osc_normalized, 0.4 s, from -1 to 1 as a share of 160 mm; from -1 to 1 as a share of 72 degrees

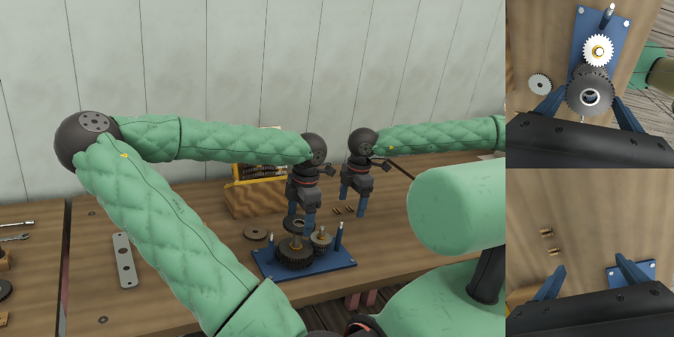R 660 -194 91, 0 0 -100, -100 0 0, 91. L 560 34 138, 0 0 -100, -100 -1 0, 84. Base. Camera -244 483 768, 83 -32 -47, -33 -94 6

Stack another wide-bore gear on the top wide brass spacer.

[0.000, 0.000, 0.000, 0.000, 0.000, 0.000, -0.65, -0.004, 0.004, -0.096, 0.000, 0.000, 0.000, -0.34, 0.000, 0.000, 0.000]
